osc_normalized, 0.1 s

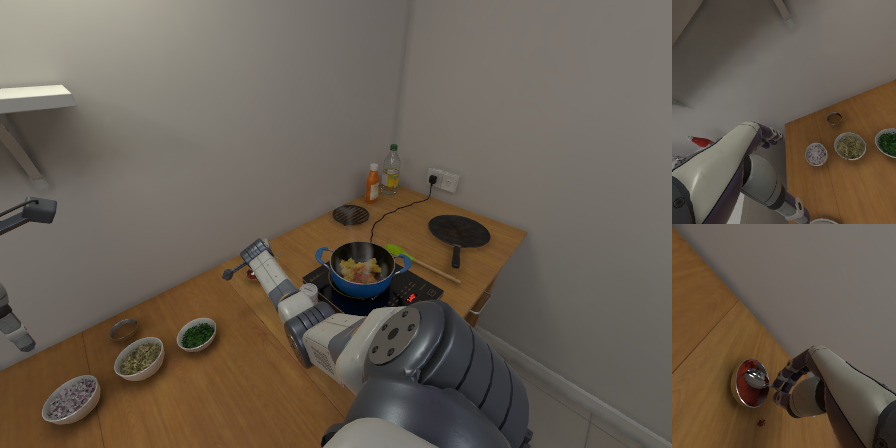R 656 -622 847, 0 -40 -91, 86 -46 21, 2, tips 15 39 125, 24 55 125, 6 55 126, -11 43 57, -22 41 52. L 619 -84 1167, 0 0 -100, -100 0 0, 96, tips 15 12 123, 21 -106 124, 4 -106 125, -13 -107 122, -28 -104 102. Base. Head -63 33. Camera 91 -80 1499, 38 -75 -55, -89 -46 0

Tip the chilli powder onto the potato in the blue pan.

[-0.009, 0.009, -0.001, 0.011, -0.007, -0.001, 1.00, 0.000, 0.000, 0.000, 0.000, 0.000, 0.000, 0.000, 0.000, 0.000, 0.000, 0.000, 0.000, 0.000, 0.000, 0.000, 0.000, 0.000, 0.000, 0.000, 0.000, 0.000, -1.00, 0.000, 0.000, 0.000, 0.000, 0.000, 0.000, 0.000, 0.000, 0.000, 0.000, 0.000, 0.000, 0.000, 0.000, 0.000, 0.000, 0.000, 0.000, 0.000, 0.000]
